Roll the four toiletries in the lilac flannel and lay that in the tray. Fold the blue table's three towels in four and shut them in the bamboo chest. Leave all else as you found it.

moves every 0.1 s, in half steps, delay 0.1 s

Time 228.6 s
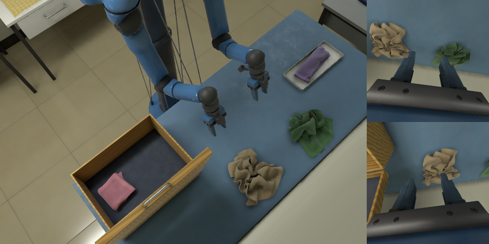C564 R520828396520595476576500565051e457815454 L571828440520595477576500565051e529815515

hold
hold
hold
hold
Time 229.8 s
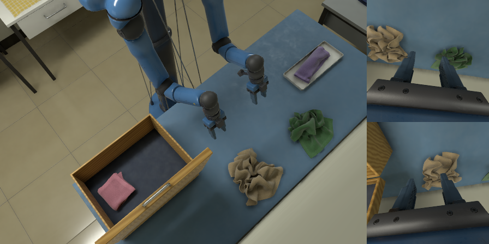C564 R520839396520595476576501565051e456823455 L572839441520595477576500565051e529823515

R500538500e500540500 L500538500e500540500
R500538500e500540500 L500540500e500540500
R500538500e500540500 L500540500e500540500
R500540500e500540500 L500540500e500540500
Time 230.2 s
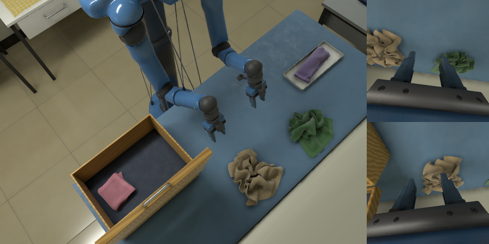C564 R520848397520595476576501565051e456832455 L572848441520595477576500565051e529832515

R500538500e501540498 L500536500e501540498
R500538500e500540500 L500540500e500540500
R500538500e500540500 L500538500e500540500
R499538502e500540500 L499538502e500540500
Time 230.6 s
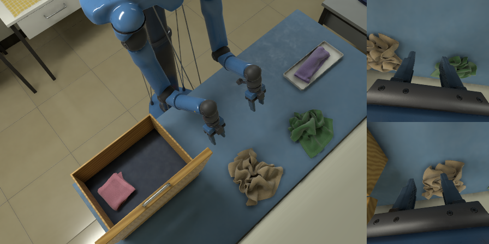C564 R520857396520595476576501565051e456841455 L572857440520595477576500565051e529841515

R499538502e500540500 L499538502e500540500
R500538500e500540500 L500540500e500540500
R500536500e502540499 L500536500e501540498
R500526500e505538495 L500526500e504538495
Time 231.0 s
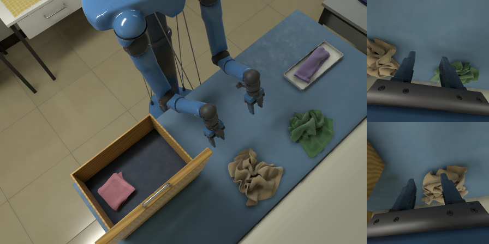C564 R520866397520595476576501565051e456850455 L572866441520595477576500565051e529850515

R500514500e505524497 L500514500e504524495
hold
hold
hold
